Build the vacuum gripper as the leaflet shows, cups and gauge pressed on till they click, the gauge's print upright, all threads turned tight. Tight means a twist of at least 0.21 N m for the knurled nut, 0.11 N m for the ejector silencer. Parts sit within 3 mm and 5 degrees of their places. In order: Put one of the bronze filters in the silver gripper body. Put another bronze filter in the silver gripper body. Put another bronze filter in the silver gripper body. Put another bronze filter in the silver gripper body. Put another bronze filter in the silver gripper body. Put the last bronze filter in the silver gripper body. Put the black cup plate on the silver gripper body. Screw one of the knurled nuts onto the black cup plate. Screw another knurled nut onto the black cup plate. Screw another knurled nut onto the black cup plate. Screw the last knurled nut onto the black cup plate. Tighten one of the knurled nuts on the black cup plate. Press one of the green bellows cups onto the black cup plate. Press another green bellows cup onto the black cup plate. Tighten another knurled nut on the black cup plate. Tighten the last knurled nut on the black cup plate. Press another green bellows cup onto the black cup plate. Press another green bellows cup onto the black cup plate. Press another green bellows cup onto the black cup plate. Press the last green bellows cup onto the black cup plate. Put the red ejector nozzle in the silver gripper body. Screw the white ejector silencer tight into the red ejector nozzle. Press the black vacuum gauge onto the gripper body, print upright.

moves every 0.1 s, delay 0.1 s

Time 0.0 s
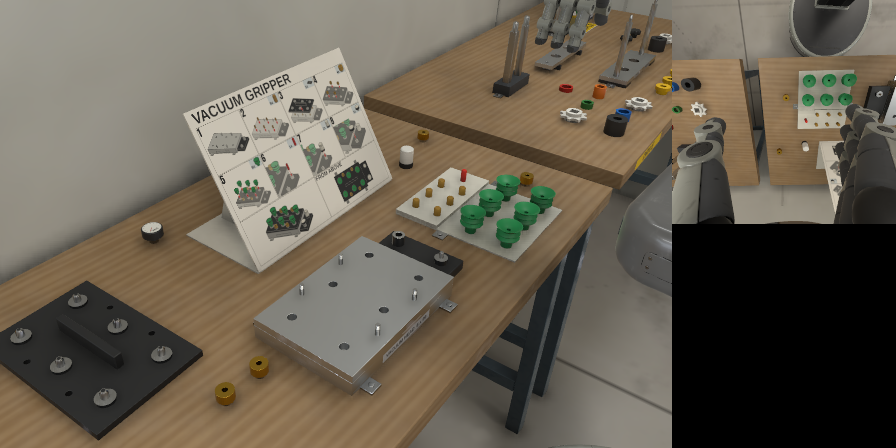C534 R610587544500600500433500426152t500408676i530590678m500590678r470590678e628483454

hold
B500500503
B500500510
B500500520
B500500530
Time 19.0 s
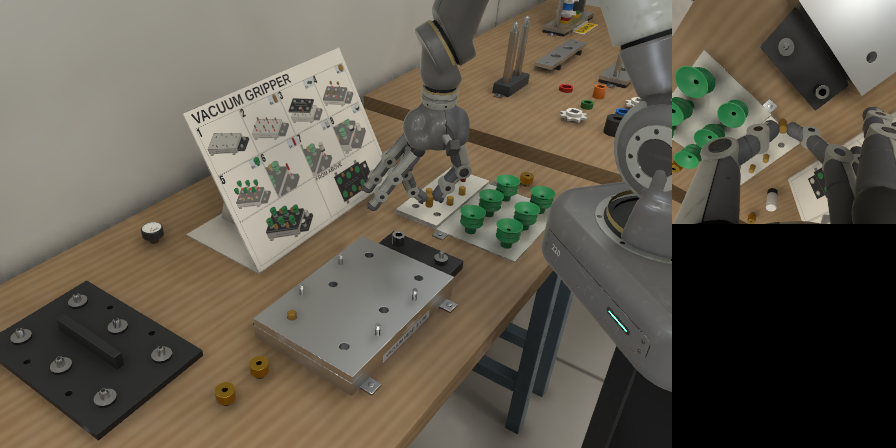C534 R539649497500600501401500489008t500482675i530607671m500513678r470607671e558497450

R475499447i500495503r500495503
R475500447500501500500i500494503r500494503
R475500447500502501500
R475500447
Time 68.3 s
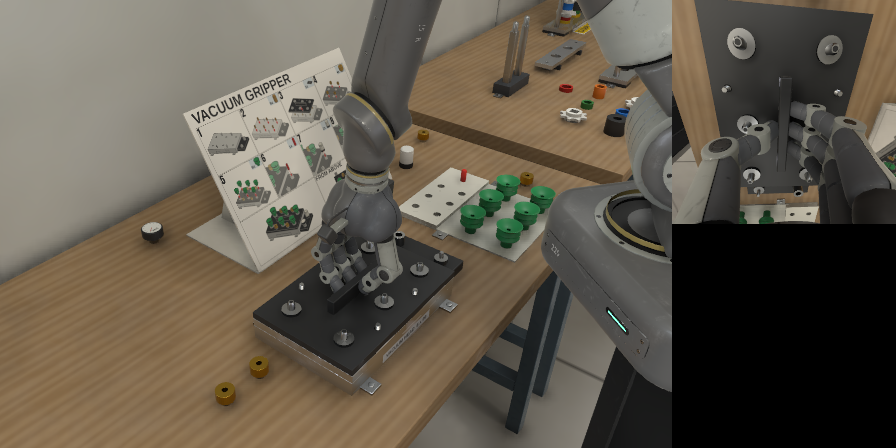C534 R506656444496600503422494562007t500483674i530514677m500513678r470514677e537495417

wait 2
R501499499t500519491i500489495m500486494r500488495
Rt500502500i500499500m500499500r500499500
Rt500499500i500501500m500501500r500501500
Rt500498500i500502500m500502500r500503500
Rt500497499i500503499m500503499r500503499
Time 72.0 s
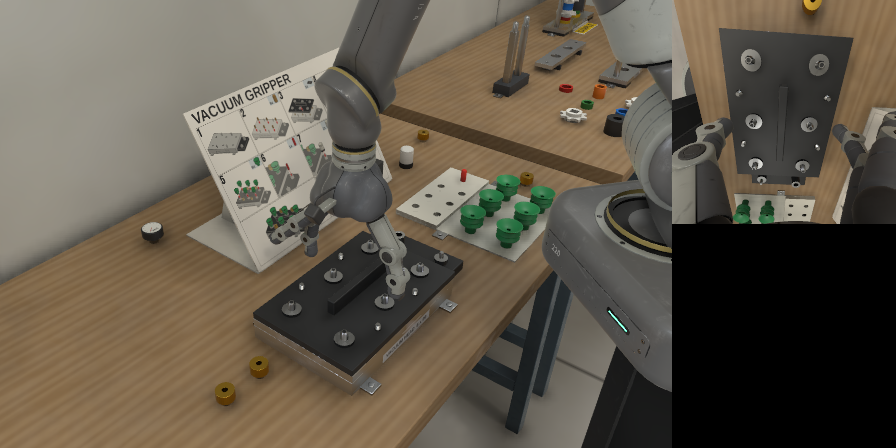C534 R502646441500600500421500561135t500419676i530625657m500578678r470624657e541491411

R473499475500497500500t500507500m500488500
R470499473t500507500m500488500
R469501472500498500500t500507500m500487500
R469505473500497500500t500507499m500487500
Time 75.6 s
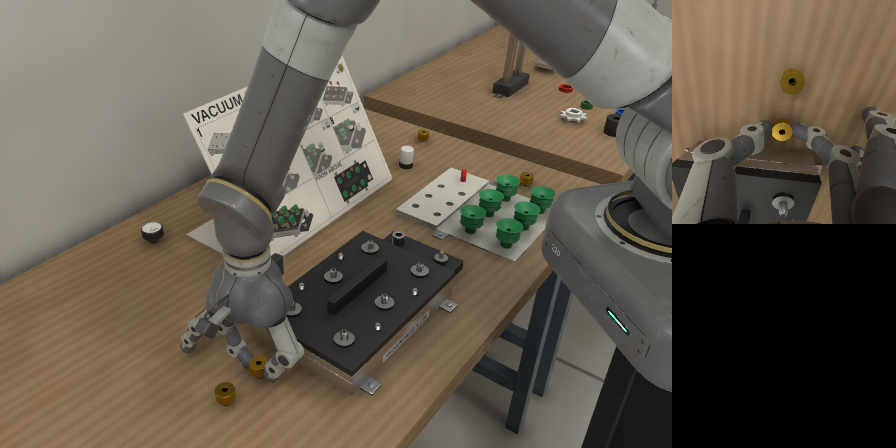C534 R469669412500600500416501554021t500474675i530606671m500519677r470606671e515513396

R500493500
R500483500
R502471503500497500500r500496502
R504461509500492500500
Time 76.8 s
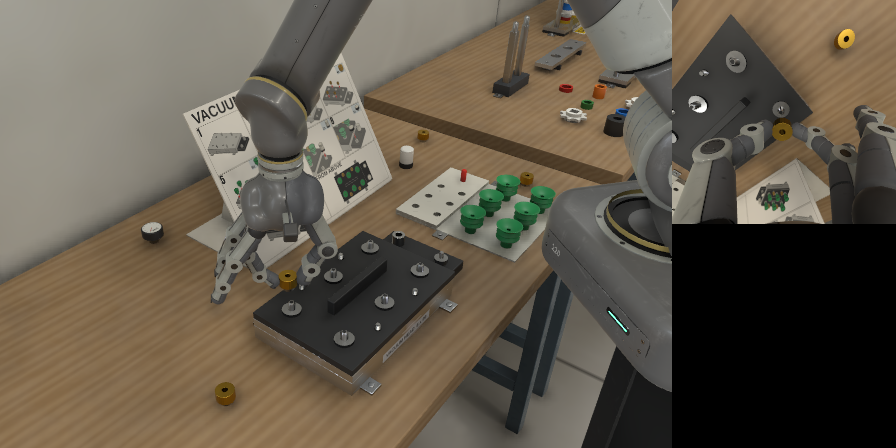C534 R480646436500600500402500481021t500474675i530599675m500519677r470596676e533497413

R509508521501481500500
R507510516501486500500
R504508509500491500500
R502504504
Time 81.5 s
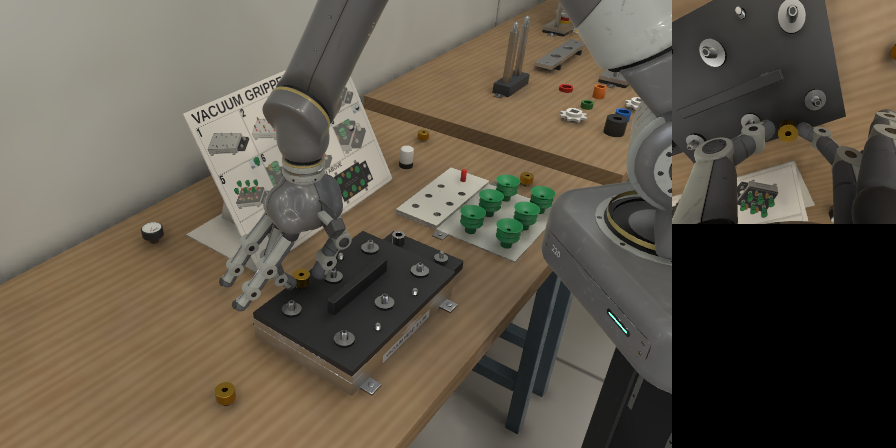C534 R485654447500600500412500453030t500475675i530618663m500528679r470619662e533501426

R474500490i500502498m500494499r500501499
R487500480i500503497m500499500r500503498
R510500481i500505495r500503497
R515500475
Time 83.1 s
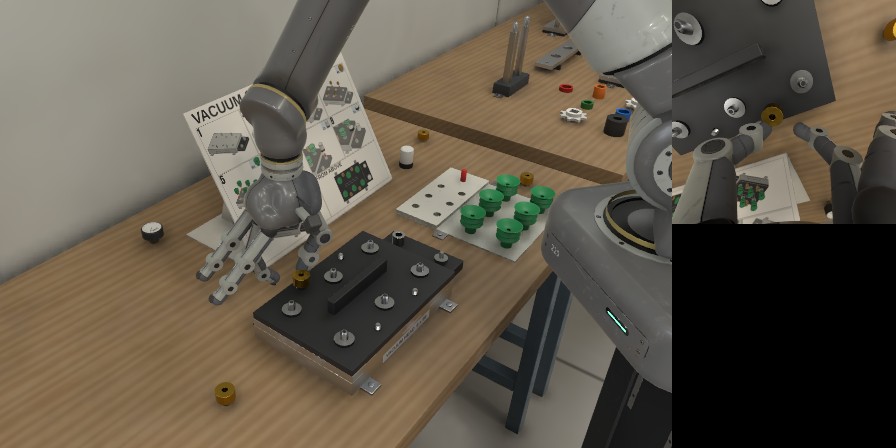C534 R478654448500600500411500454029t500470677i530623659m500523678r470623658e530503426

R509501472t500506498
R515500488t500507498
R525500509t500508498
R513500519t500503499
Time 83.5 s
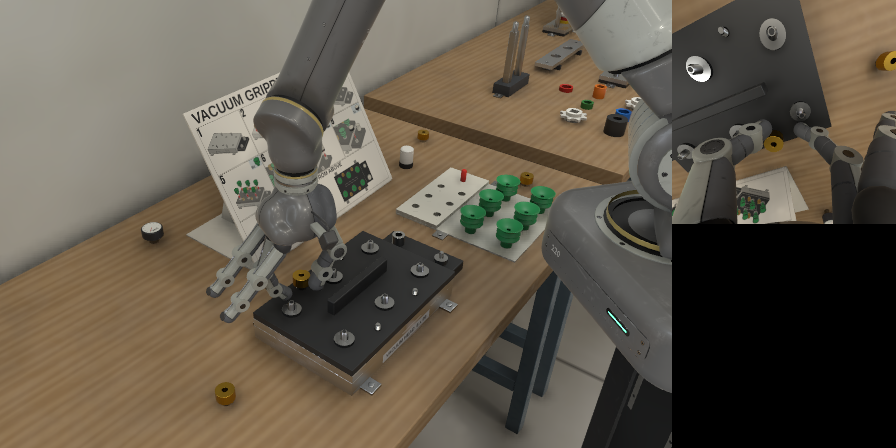C534 R485654440500600500411500454028t500473676i530623659m500524678r470623658e532500422

R491500518t500499500
R485500522
R490500526
R484500510m500494499
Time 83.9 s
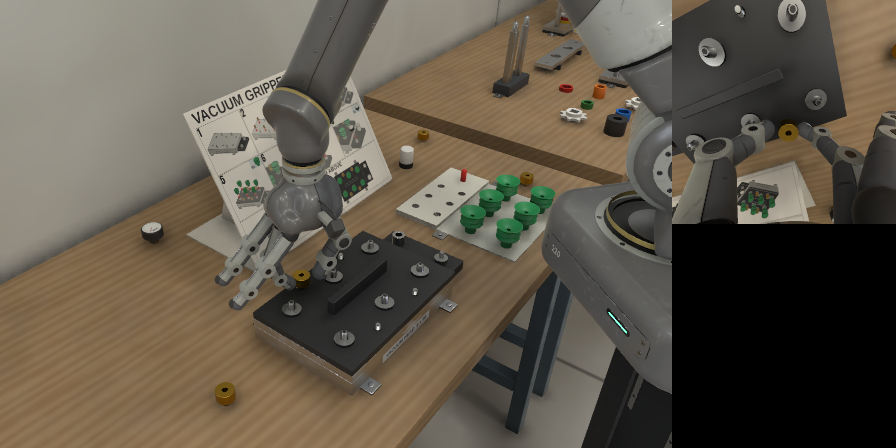C534 R485654447500600500411500454030t500475675i530623659m500529679r470623658e533501427

R474500490
R487500481m500499499
R510500481
R515501474t500504500m500501500
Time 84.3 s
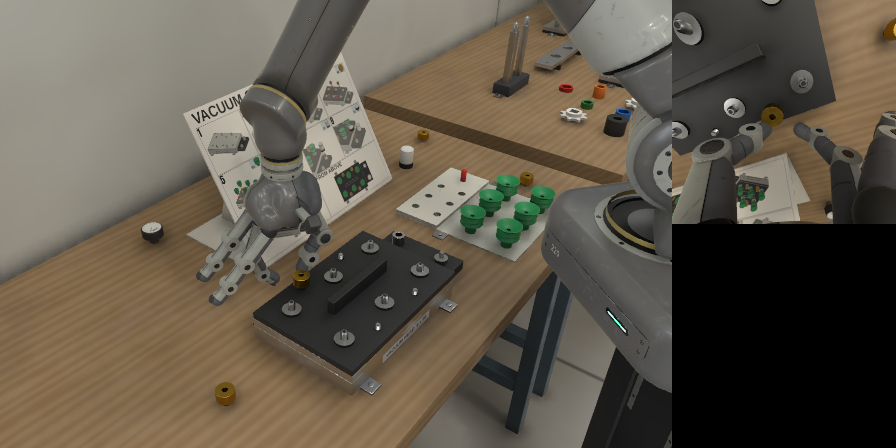C534 R478654448500600500411500454029t500470676i530623659m500523678r470623658e530503426

R509501472t500506499
R515500489t500507499
R525500510t500507498
R513500519t500502499
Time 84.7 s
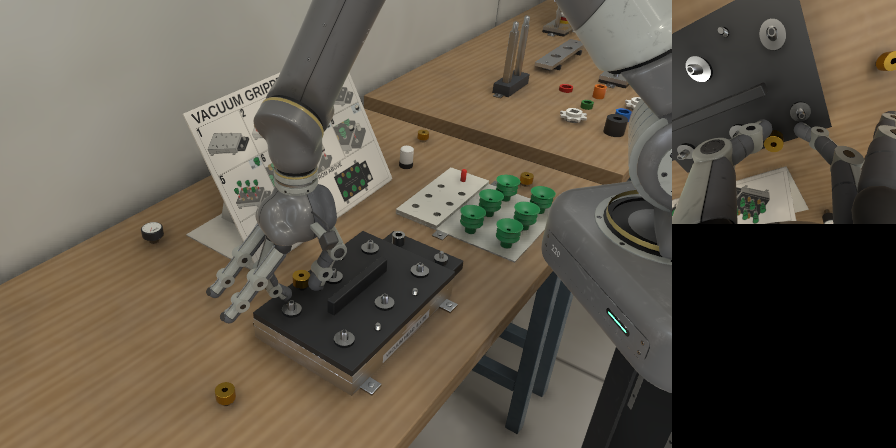C534 R485654440500600500411500454028t500473676i530623659m500524678r470623658e532500422

R491500518
R485501522t500499501
R490500526m500495499
R484500510m500494499
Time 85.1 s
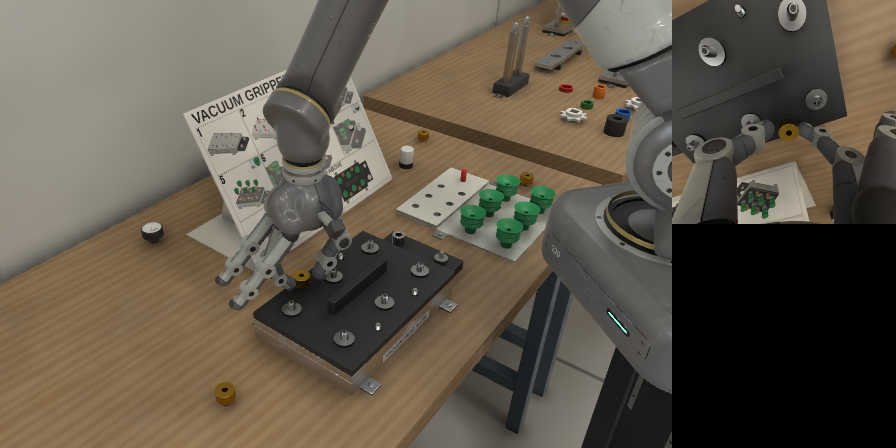C534 R485655447500600500411500454031t500475675i530623659m500529679r470623658e533501427

R474500489m500494499
R487500480m500499500
R510500482
R515501475t500504498
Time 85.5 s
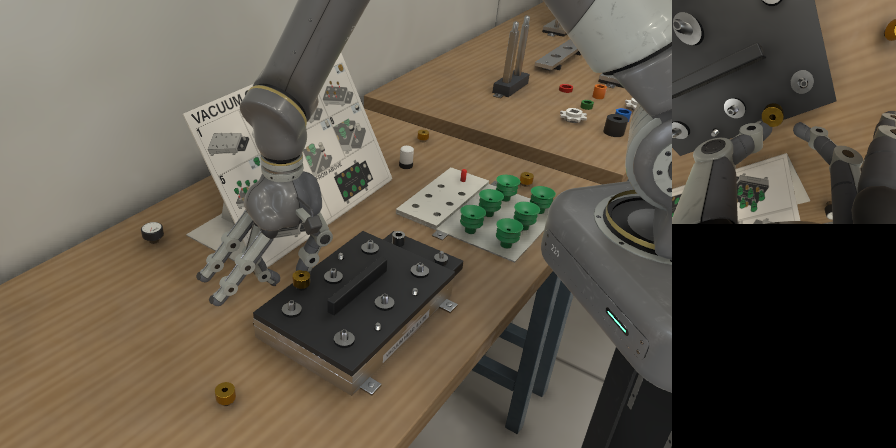C534 R479654448500600501411500454029t500470677i530623659m500523678r470623658e530503426

R508500472m500501500
R515500488t500507498
R525500510t500507498
R513500519t500503500
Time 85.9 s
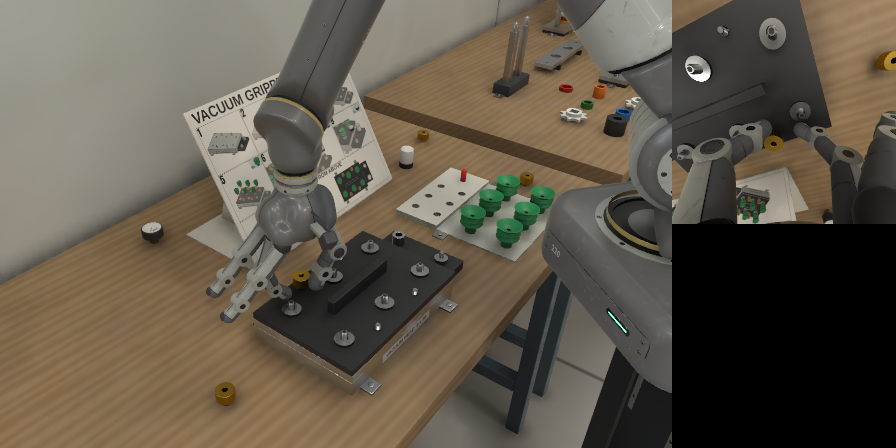C534 R485655440500600500411500454028t500472676i530623659m500524678r470623658e532500422

R491500518t500499500
R485501522
R490500526m500495499
R484500510m500494498
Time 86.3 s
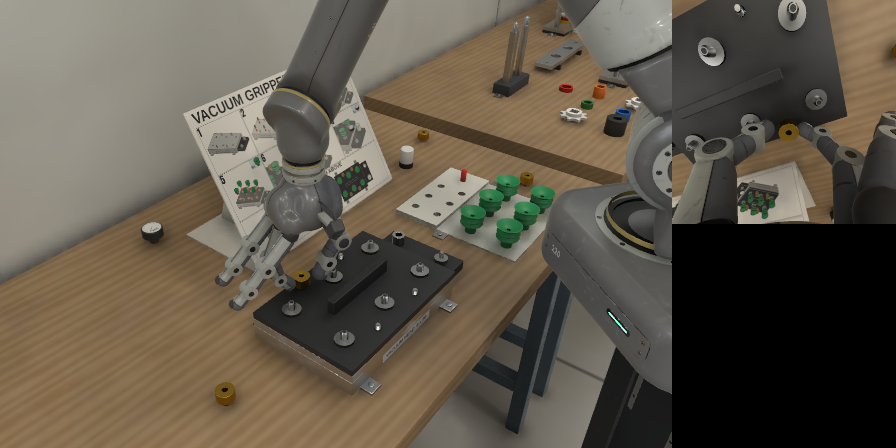C534 R485655447500600500411500454031t500474676i530623659m500529679r470623658e533501427

R474500490
R487500480m500499500
R510500482
R515500475t500504500
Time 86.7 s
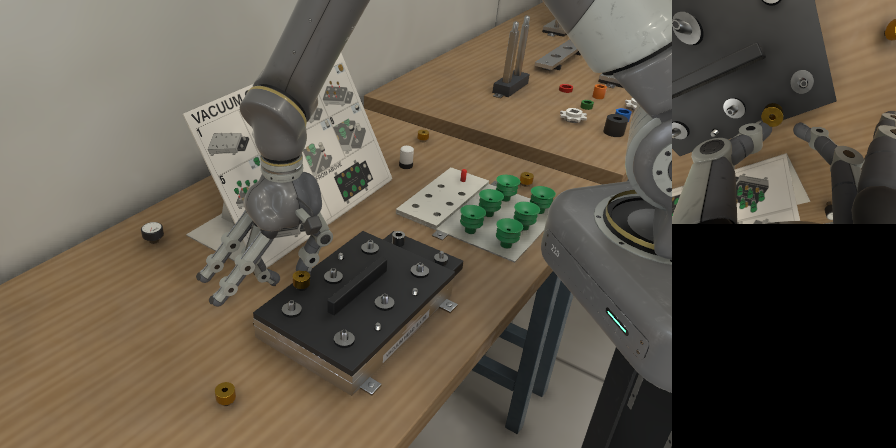C534 R478655448500600500411500454030t500470676i530623659m500523677r470623658e530503426

R506500471t500506499
R499501479t500508499
Rt500508498
R500500501t500507498
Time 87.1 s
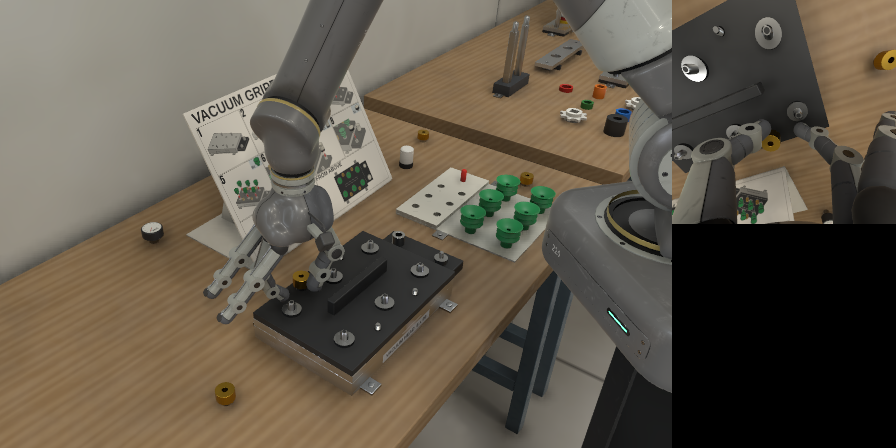C534 R482655438500600500411500454029t500471677i530623659m500524678r470623658e531501422

hold
R502499502
R515499509
R526500517t500501500
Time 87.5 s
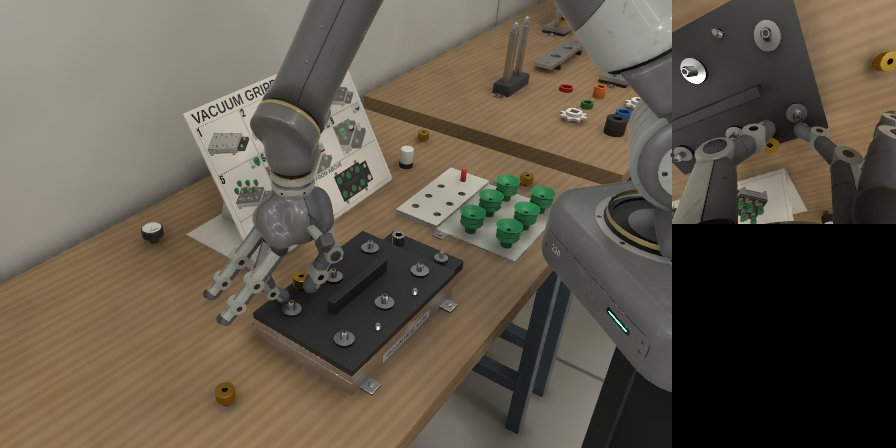C534 R483655438500600500411500454024t500476675i530623659m500524678r470623658e531501422

R512500518t500499501
R490500517t500497501e495505505
R486500522t500497501
R491500525
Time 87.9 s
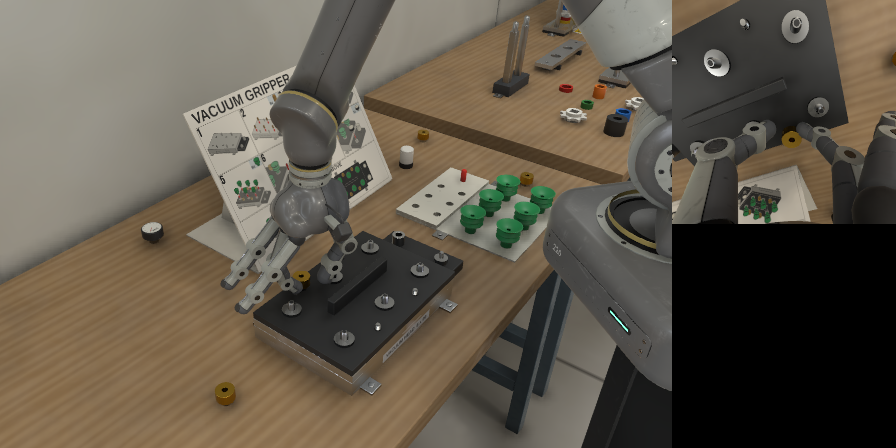C534 R487655445499600500411499454028t500477675i530623659m500528679r470623658e533500425

R484500510t500498500m500494498
R474500490m500494498
R488501481m500499500
R510500482
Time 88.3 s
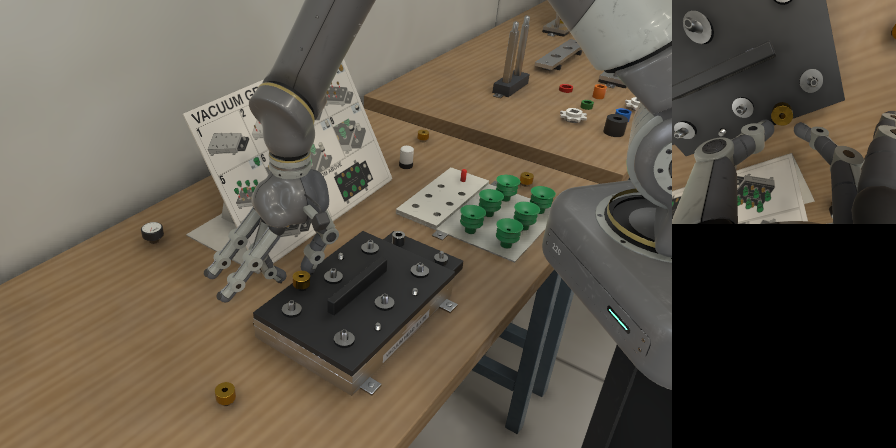C534 R479655449500600500411499454026t500474676i530623659m500523678r470623658e529503427

R514500475
R508501472t500506499
R515501488t500508499
R526500510t500508498
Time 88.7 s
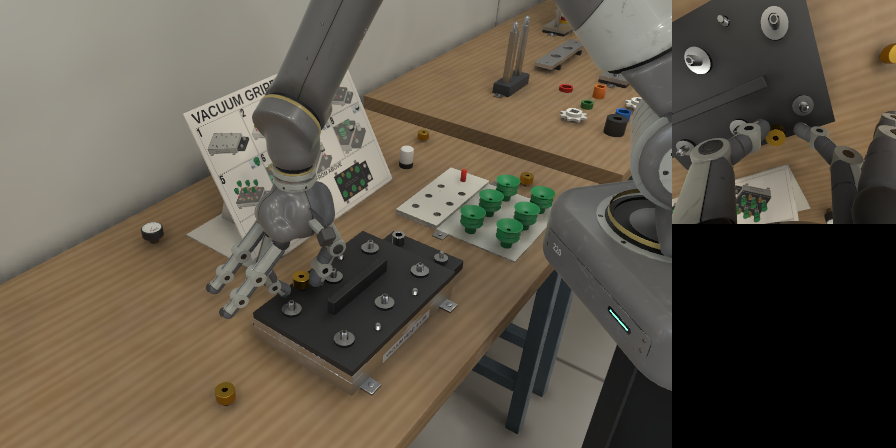C534 R483655440500600500411500454031t500469677i530623659m500524678r470623658e530501422

R513499519t500503499
R491499518t500499500
R485500522
R490501526
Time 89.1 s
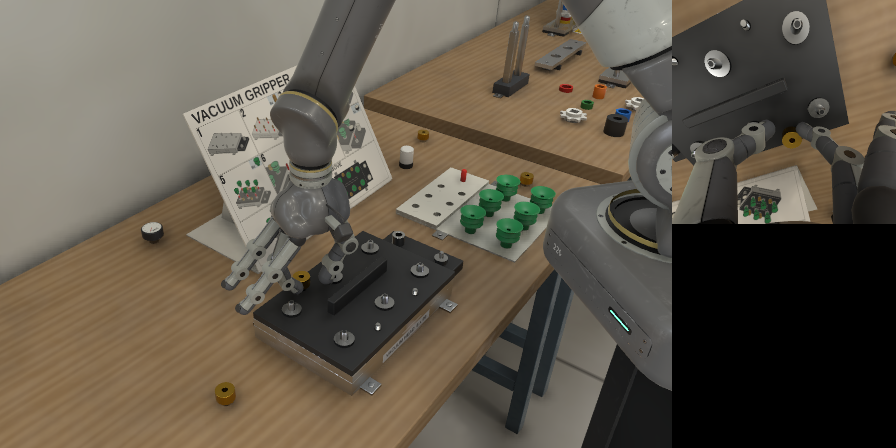C534 R487655445499600500411499454029t500475675i530623659m500528679r470623658e533500425

R484500510m500494498
R474500490m500494498
R487500481m500499499
R510500482m500501500
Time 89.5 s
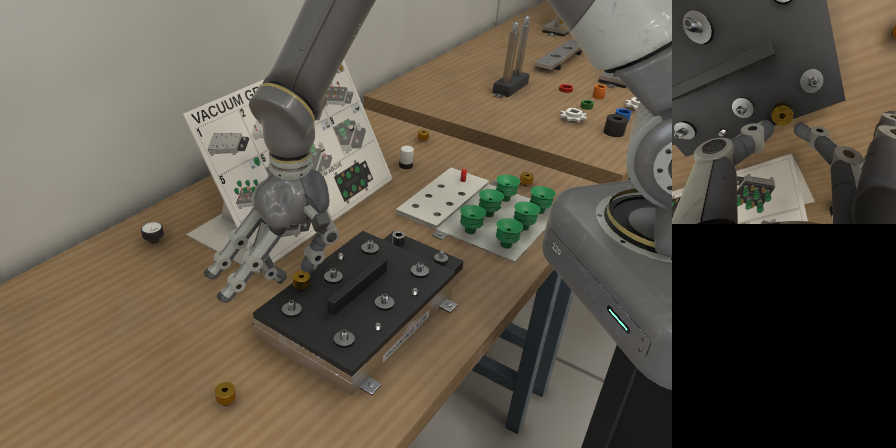C534 R479655449500600500411499454026t500474676i530623659m500523678r470623658e529504427

R515500475t500504499
R509501472t500506499
R515501488t500507498
R525500510t500507498
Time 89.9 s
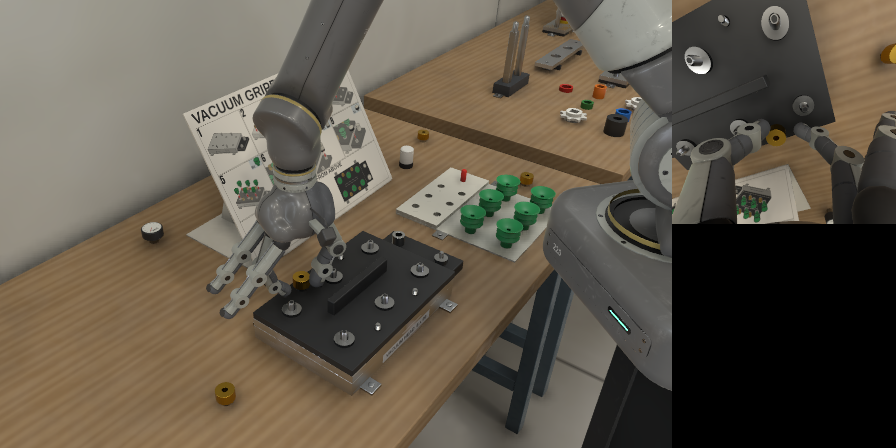C534 R483655440500600500411500454031t500469677i530623659m500524678r470623658e531501422

R513499519t500502499
R491499518t500499500
R484500523m500498500
R487500529
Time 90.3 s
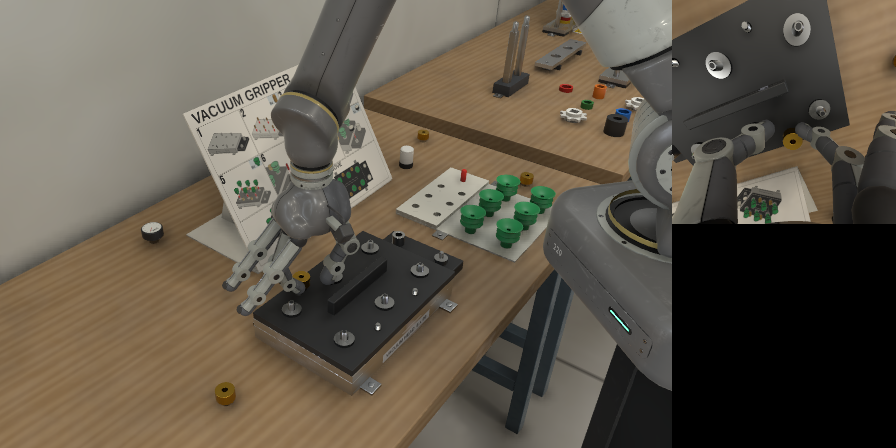C534 R488655444500600499411500453028t500475675i530623659m500527678r470623658e533500425

R484501511m500494499
R474500489m500495499
R487500479m500499500
R509500481
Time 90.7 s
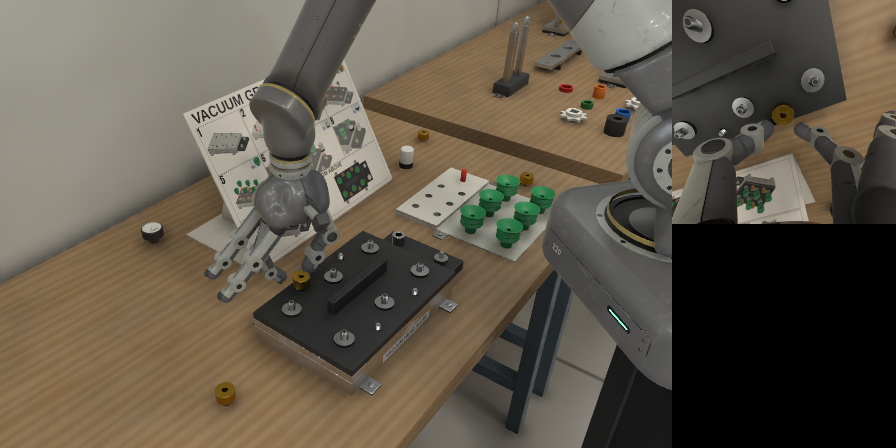C534 R479655449500600500411499454026t500474675i530623659m500524678r470623658e529504427

R516500475t500503500
R513501468t500505499
R516500486t500508499
R525500510t500507499
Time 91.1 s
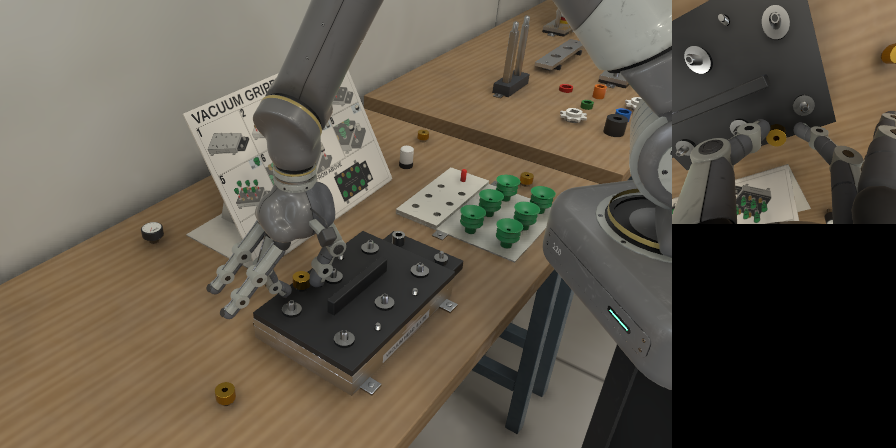C534 R483655440499600500411500454030t500470677i530623659m500524678r470623658e531501422

R513500521t500502500
R491500519t500499500
R485500522
R489500527m500496499
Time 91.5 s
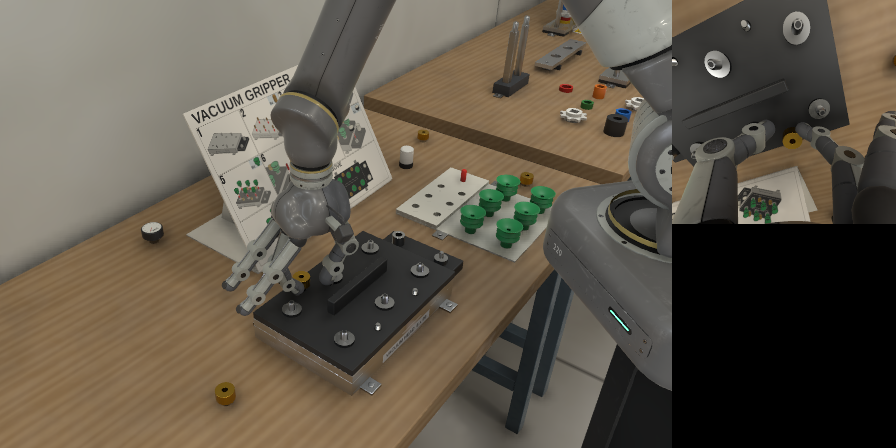C534 R487655444500600499411499453029t500475676i530623659m500528679r470623658e533500426

R484500511m500494498
R474500490
R487501480m500499500
R509500481
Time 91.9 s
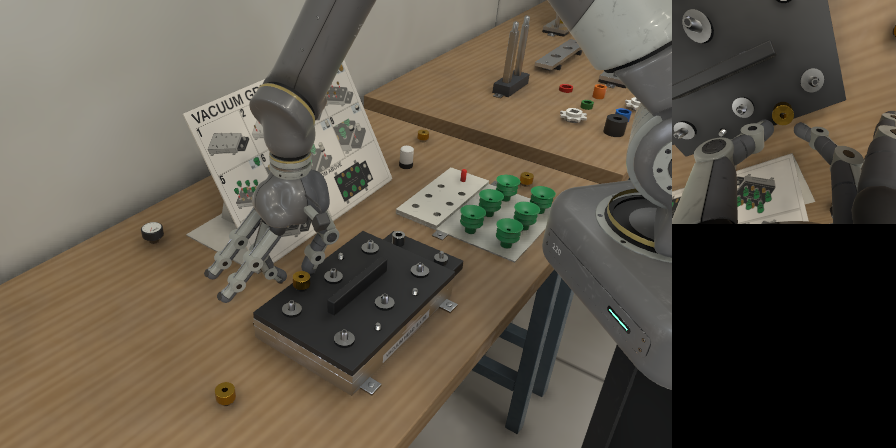C534 R479655449500600499411499454026t500474676i530623659m500523678r470623658e529504427

R515500475t500504499
R510501471
R515500487t500508498
R525500509t500508498
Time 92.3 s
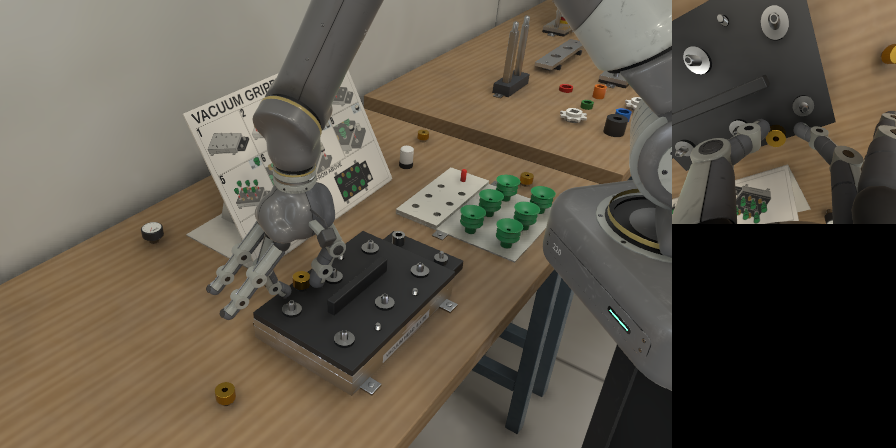C534 R483655440500600500411500454031t500469677i530623659m500524678r470623658e530501423

R514500519t500502500
R491499519t500499500
R485500523
R489500529
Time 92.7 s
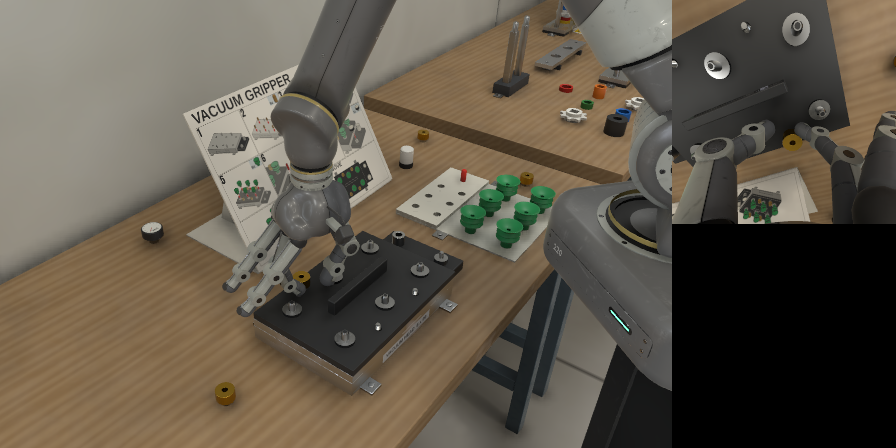C534 R488655444500600499412500453027t500475676i530623659m500526679r470623658e533501426

R497501507m500494498
R496500483m500494498
R496500480m500494498
hold
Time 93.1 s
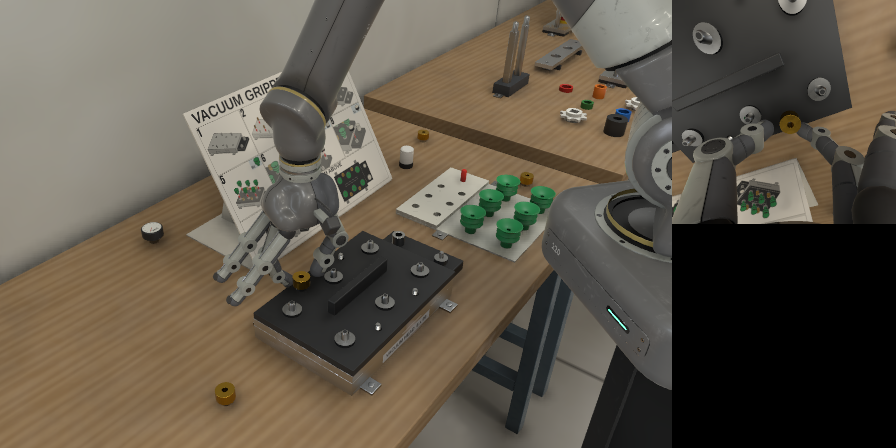C534 R484656447500600500411499454028t500474676i530623659m500526678r470623658e531502427

R500500500m500499500
Rt500501500m500501500
Rm500501501
hold
